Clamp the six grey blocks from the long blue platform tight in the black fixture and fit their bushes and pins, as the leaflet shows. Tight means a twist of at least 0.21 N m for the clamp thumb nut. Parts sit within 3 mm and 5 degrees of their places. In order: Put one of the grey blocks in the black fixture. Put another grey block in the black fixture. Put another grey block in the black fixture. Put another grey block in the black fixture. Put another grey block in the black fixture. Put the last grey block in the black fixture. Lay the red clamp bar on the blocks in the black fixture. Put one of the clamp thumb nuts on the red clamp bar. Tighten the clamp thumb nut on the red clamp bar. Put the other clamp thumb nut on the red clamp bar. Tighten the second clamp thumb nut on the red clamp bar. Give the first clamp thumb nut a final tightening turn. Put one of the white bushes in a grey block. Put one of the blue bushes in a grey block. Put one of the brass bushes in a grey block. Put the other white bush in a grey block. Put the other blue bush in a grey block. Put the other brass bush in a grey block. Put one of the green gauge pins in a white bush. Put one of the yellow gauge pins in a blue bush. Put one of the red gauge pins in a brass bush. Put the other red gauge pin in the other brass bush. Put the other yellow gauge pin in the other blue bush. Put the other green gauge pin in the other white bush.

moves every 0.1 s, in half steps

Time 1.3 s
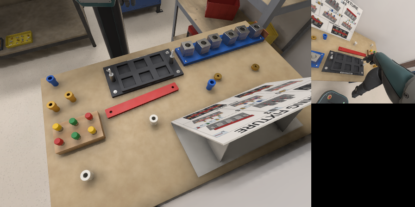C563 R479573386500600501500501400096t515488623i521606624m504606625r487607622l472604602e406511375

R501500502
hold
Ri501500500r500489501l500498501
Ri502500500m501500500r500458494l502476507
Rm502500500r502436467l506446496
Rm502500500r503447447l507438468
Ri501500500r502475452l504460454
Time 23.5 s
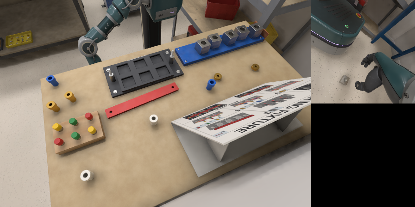C563 R453783408500600501596500529056t515511624i524582625m507582625r491540566l479539559e405663422

R500540500e500544500
R501542502e501546502
R503540501e501542502
R501538502e500542500
R500538500e500542500
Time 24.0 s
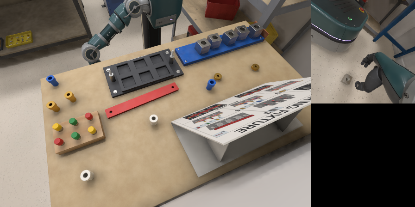C563 R453796408500600500596500529056t515511624i524582625m507582625r491540566l479539559e404674422

R500538500e500542500
R501534502e498538501
R500528500e496532500
R500520500e497524499
R500514500e500518500
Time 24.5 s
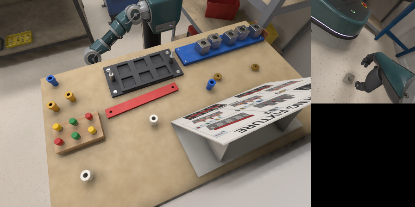C563 R453803408500600500596500529056t515511624i524582625m507582625r491540566l479539559e404683422

hold
R501504502
hold
hold
hold
R500502500
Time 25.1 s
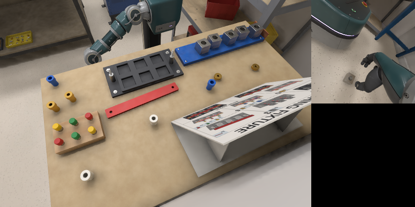C563 R453804408500600500596500528056t515511624i524582625m507582625r491540566l479539559e404684422

R500512500e500516500
R500528500e500532500
R501544502e503546501
R500550500e504552500
R500548500e504550500
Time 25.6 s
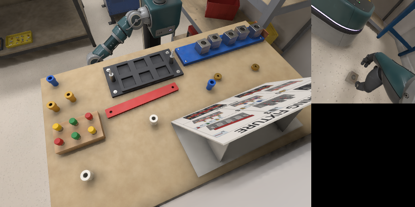C563 R453815408500600500596500528056t515511624i524582625m507582625r491540566l479539559e404692422

R502540499e502544499
R503538501e500542500
R500540500e500544500
R500540500e500544500
R500536500e498540501
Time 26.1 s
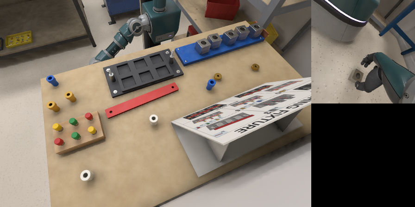C563 R453825408500600500596500528056t515511624i524582625m507582625r491540566l479539559e404704422

R501524502e496530500
R500510500
hold
hold
hold
hold
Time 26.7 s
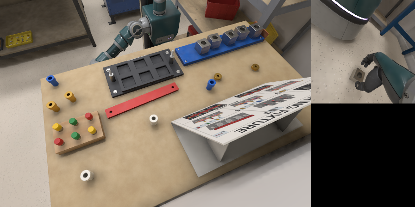C563 R453828408500600500596500528056t515511624i524582625m507582625r491540566l479539559e404707422

R507506491
R514514482500502500500e513526501
R515526483e516538507
R510534492e519542510
R507540495500502500500e522546513
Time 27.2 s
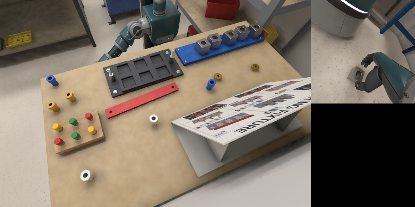C563 R456833405500600501596499528056t515511624i524582625m507582625r491540566l479539559e407714423

R502542499e522546517
R498538501e519540516
R500526500e515530511
R500514500
R501504502
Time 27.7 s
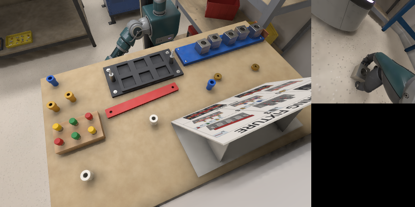C563 R456842405501600501596499527056t515511624i524582625m507582625r491540566l479539559e411723426

hold
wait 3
R499500498
R499500496
hold
hold
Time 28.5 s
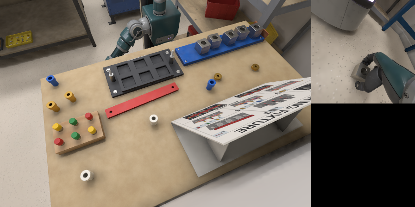C563 R455842404500600501596499527056t515511624i524582625m507582625r491540566l479539559e412723426

R500498500
hold
Rt500507500i500494500m500494500
Rt500513500i500489500m500489500
Ri500488500m500488500
Rt500509499i499496500m500496499r500501499l500500499
Rt502523494i498491498m499490496r500500498l500500498
